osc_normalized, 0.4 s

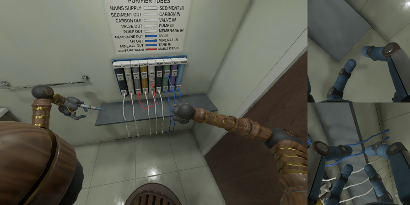R 641 -38 987, 61 1 -79, -58 68 -45, 44, tips 0 -32 179, 31 0 179, 0 32 179, -32 0 179. L 470 671 978, 33 -13 -94, -91 -32 -27, 24, tips 0 22 179, 146 0 158, 0 -22 179, -146 0 157. Base. Head 15 44. Camera 115 24 1587, 69 19 -70, 26 -97 0

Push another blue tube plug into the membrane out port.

[-0.040, -0.097, -0.655, 0.482, 0.269, -0.541, 0.55, 0.000, 0.000, 0.000, 0.000, 0.000, 0.000, 0.000, 0.000, 0.000, 0.000, 0.000, 0.000, 0.000, 0.000, 0.000, 0.000, 0.000, 0.000, 0.75, 0.000, 0.000, 0.000, 0.000, 0.000, 0.000, 0.000, 0.000, 0.000, 0.000, 0.000, 0.000, 0.000, 0.000, 0.000, 0.000, 0.000]
